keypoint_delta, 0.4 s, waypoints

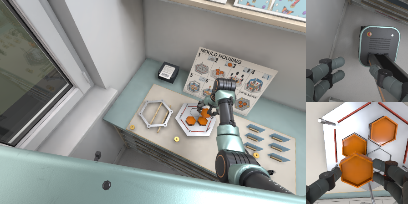R 298 724 370, 0 100 0, -89 0 46, 46, tips 0 -32 145, 12 31 146, -12 31 146. L -225 719 47, 0 100 0, 99 0 -15, 38, tips 0 28 146, 12 -27 147, -12 -27 147. Base. Camera 826, 0 86 52, 100 0 0

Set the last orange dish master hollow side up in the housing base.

R459533535485500504515500496t500515496i500488497m500488497 L500500500499500501499500501t500500500i500500500m500500500
